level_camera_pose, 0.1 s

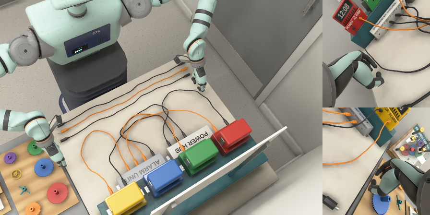R -287 1241 334, -2 100 3, 53 4 -85, 7, tips 15 25 90, 15 53 92, 6 37 62. L 253 1241 671, -2 100 3, -52 -4 85, 7, tips 15 -26 90, 15 -53 91, 6 -37 62. Base. Camera 1290, 7 91 41, 100 -8 0
R428810333498600503553504415007t500500500i500500500m500500500 L563810418498600503448496585007t500500500i500500500m500500500 B500500500

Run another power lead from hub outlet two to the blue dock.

Rm499500499 L563810417498600503448496585007i499500500m500501500 B498500500
